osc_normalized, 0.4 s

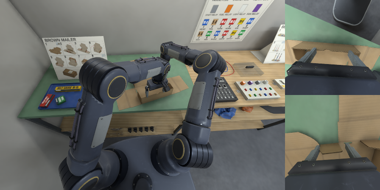R 619 -259 46, 1 0 -100, -98 -20 -1, 85. L 420 -157 88, 0 0 -100, -19 98 0, 107. Base. Head -9 56. Camera 42 -12 652, 55 -9 -83, -16 -99 0

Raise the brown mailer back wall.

[-0.154, -0.028, 0.172, 0.000, 0.000, 0.000, -0.53, -0.003, -0.003, 0.001, 0.004, 0.004, 0.009, -0.95, 0.000, 0.000, 0.000, 0.000, 0.000]
